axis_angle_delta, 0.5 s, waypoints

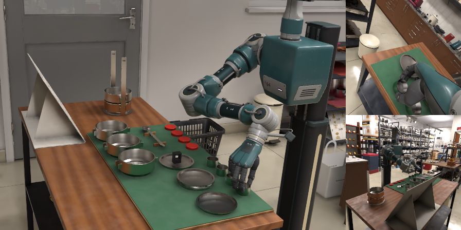R 350 247 42, 1 1 -100, 91 42 1, 38, tips 15 20 124, 24 72 125, 6 73 125, -10 41 66, -21 40 60. Base. Camera 1129 1318 737, -41 -85 -34, -91 41 5

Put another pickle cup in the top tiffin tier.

position: 0.0 0.0 0.0; gripper: 2.0; thumb: 0.1 1.3 -0.2; index: -0.1 -0.5 -0.1; middle: 0.0 -0.7 -0.2; ring: 0.0 0.0 -0.4; little: 0.1 0.0 -0.4
base: 0.0 0.0 0.0
